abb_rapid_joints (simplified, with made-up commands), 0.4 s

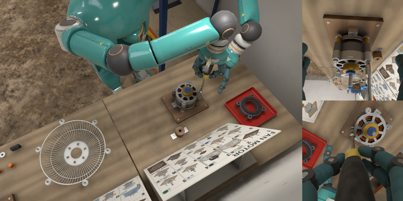R joints 133 31 -71 61 104 -105 -140, 545 31 254, 0 1 -100, -92 -40 0, 15, tips 0 -17 145, 12 15 146, -12 16 146. L joints 119 70 -90 92 -45 65 23, 527 108 134, -13 -56 -82, 97 -24 1, 126, tips 0 75 146, 12 -74 147, -12 -74 147. Torso joints 387. Base. Camera 762 -419 930, -36 30 -88, 68 73 -3
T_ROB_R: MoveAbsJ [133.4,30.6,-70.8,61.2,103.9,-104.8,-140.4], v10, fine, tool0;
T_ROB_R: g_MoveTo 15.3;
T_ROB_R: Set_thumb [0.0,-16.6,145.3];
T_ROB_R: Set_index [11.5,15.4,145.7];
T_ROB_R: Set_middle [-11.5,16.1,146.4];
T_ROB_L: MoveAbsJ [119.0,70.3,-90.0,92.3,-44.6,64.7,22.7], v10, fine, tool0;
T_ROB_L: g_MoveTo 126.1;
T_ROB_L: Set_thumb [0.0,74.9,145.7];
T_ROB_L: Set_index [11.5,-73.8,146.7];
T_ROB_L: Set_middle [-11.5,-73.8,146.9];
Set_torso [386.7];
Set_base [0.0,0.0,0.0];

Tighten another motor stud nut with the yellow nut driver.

T_ROB_R: MoveAbsJ [132.8,31.1,-70.8,62.6,103.7,-104.3,-139.6], v20, fine, tool0;
T_ROB_R: g_MoveTo 0.5;
T_ROB_R: Set_thumb [0.0,1.5,137.3];
T_ROB_R: Set_index [11.5,0.6,139.8];
T_ROB_R: Set_middle [-11.5,2.1,141.1];
T_ROB_L: Set_thumb [0.0,75.6,145.8];
T_ROB_L: Set_index [11.5,-72.8,146.4];
T_ROB_L: Set_middle [-11.5,-72.9,146.5];
Set_base [0.0,-0.1,0.0];
